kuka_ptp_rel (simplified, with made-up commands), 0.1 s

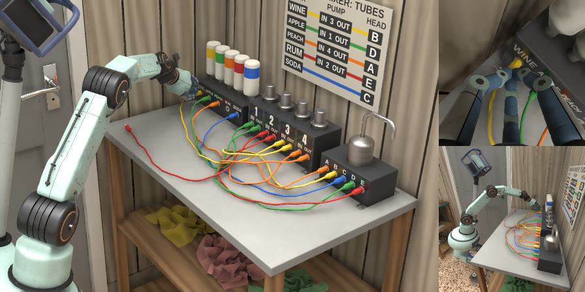R joints -36 29 67 -39 27 130, 683 400 60, 72 27 -63, 34 -94 -2, 0, tips 0 -7 149, 4 3 148, -8 3 149. Torso joints 25. Base. Camera -454 -1343 975, 51 71 -48, 82 -58 1

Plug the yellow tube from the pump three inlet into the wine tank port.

PTP_REL {A1 -0.30, A2 0.94, A3 -1.94, A4 -0.13, A5 2.09, A6 -1.44}
GRIP(13.1)
SET_thumb({thumb_x 0.0, thumb_y 1.1, thumb_z -1.1})
SET_index({index_x -1.1, index_y -1.0, index_z -1.0})
SET_middle({middle_x 1.1, middle_y -0.8, middle_z -1.0})
